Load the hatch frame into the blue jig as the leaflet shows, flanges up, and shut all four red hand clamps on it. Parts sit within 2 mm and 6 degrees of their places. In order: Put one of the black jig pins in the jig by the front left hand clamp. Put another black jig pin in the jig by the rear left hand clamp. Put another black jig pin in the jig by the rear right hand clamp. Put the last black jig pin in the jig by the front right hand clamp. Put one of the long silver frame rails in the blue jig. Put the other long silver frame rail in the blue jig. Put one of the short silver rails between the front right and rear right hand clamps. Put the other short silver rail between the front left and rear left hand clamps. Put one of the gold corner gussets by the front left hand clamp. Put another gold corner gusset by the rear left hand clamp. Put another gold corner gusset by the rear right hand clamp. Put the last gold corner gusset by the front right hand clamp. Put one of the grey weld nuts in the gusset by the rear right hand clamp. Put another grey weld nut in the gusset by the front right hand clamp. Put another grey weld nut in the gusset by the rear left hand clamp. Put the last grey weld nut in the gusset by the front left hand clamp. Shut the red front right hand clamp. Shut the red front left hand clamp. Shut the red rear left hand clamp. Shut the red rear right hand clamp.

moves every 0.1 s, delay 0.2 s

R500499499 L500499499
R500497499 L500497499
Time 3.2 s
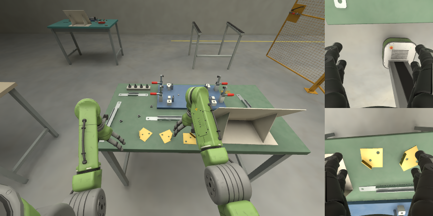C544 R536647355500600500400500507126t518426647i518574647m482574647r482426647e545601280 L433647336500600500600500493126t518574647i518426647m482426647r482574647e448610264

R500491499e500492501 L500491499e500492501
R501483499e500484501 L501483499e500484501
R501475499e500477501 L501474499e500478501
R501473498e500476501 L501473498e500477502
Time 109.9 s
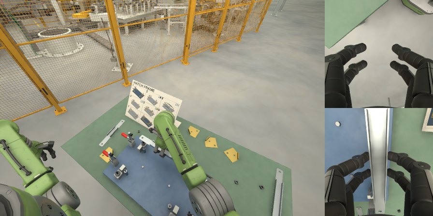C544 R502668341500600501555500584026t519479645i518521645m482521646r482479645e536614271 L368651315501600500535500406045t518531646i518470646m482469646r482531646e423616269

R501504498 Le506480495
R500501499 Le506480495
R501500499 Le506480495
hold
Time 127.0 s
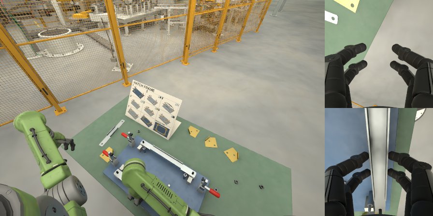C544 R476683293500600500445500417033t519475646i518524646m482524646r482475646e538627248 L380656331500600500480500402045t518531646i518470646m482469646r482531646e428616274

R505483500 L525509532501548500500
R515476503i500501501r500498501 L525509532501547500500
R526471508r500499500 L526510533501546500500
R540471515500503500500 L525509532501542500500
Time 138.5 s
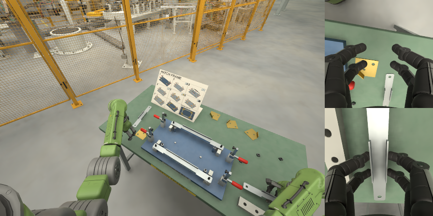C544 R635690288500600500549500587026t519479646i518521646m482521646r482479646e568622249 L443678372500600500410500544045t518531646i518470646m482469646r482531646e448623296

R481456539500471500500
R480459539500470501500
R478462539500469501500
R475464538500468501500
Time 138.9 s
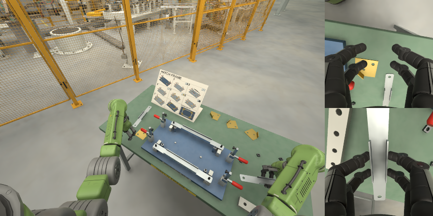C544 R628670304501600500512500599026t519479646i518521646m482521646r482479646e569616253 L443678372500600500410500544045t518531646i518470646m482469646r482531646e448623296

R471466537500467501500
R467468535500468500500e497488518
R459473531500469500500e493496515 Le500499501
R453476526501469501500e489497510
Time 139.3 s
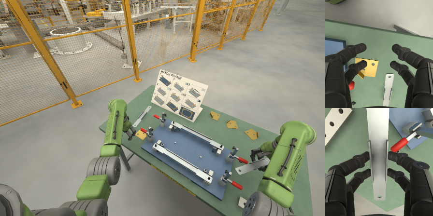C544 R617656319500600499467501594026t519479646i518521646m482521646r482479646e569610260 L443678372500600500410500544045t518531646i518470646m482469646r482531646e448623295

R445484519500470501500e484498504
R442491513500473501500e482504500 Le500498501
R443505508500477501500
R449517504500482501500
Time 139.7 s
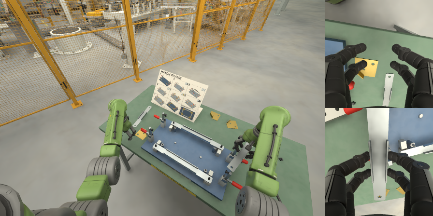C544 R601649329501600500435501576026t519479646i518521646m482521646r482479646e564608263 L443678372500600500410500544045t518531646i518470646m482469646r482531646e448622295

R460532501500489501500
R473541500
R486542499
R494536499
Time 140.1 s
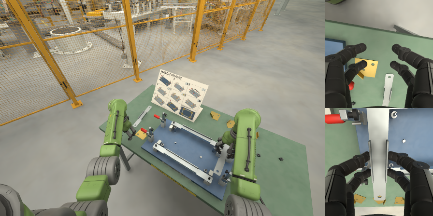C544 R581655332501600500417501556026t519479646i518521646m482521646r482479646e558614261 L443678372500600500410500544045t518531646i518470646m482469646r482531646e449622295

R498525498
R499516498
hold
R500501499
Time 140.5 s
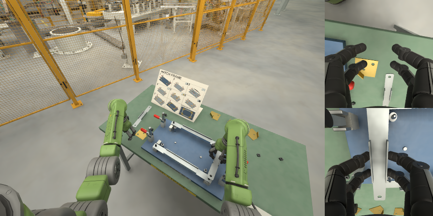C544 R576670331500600500417500556026t519479646i518521646m482521646r482479646e556622258 L443678372500600500410500544045t518531646i518470646m482469646r482531646e448622295

hold
R500499499
R500500499
R500502499 L500499499
R500505500500499500500
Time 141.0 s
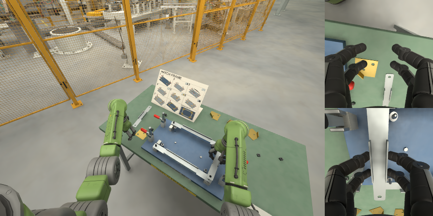C544 R577672332500600500417500556026t519479646i518521646m482521646r482479646e556623258 L443678372500600500410500544045t518531646i518470646m482469646r482531646e448622295

R500506499
R500507499
R500507499
R500507499
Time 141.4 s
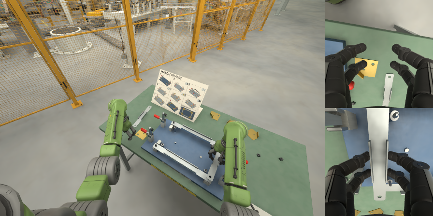C544 R577674332500600500417500555026t519479646i518521646m482521646r482479646e556624258 L443678372500600500410500544045t518531646i518470646m482469646r482531646e448622295

R500506499
R500507499
R500506499
R500505499
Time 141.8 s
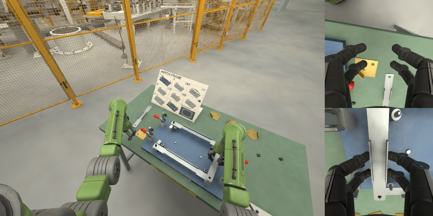C544 R577677332500600500417500555026t519479646i518521646m482521646r482479646e556626258 L443678372500600500410500544045t518531646i518470646m482469646r482531646e448622295

R500503498
R499502498
R499500499
hold
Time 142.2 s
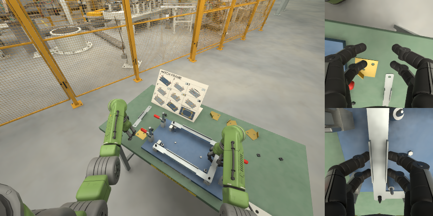C544 R577681332500600500417500555026t519479646i518521646m482521646r482479646e556627257 L443678372500600500410500544045t518531646i518470646m482469646r482531646e448622295

R500499499
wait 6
R500501499t500510497i500486496m500486496r500513496 L500502505
Rt500499500i500499500m500499500r500501500 L499506512
Ri500501500m500501500r500499500 L498509518
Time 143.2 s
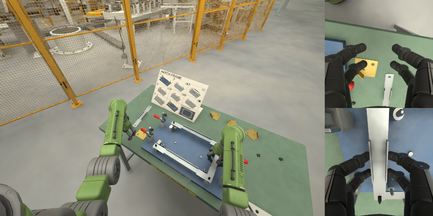C544 R577681332500600500417500555026t519479646i518521646m482521646r482479646e556627258 L443678372500600500410500544045t518531646i518470646m482469646r482531646e448622295

Rt500499500i500501500m500501500r500499500 L498510520
Rt500499500i500502500m500502500r500499500 L499508517
Rt500498500i500502500m500502500r500498500 L500505511
Rt500492500i500507500m500507500r500492500 L500501504
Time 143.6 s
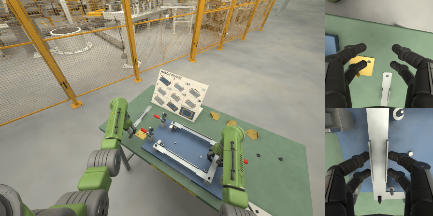C544 R577681332500600500417500555030t519477647i518523647m482523647r482477646e556627258 L443682379500600499410501544045t518531646i518470646m482469646r482531646e448619302

R500498498 L500499500
R500490498500499500500r500495500
R499481500500495500500
R498471506500484500500m500501500
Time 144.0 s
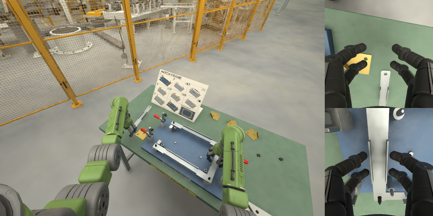C544 R577681331500600500417500555040t519472647i518528647m482527647r482472646e556627257 L443683382500600499410501544045t518531646i518470646m482469646r482531646e448617305

R497465513500472500500
R498466519500464500500
R499471522500463500500
R502476523500468500500
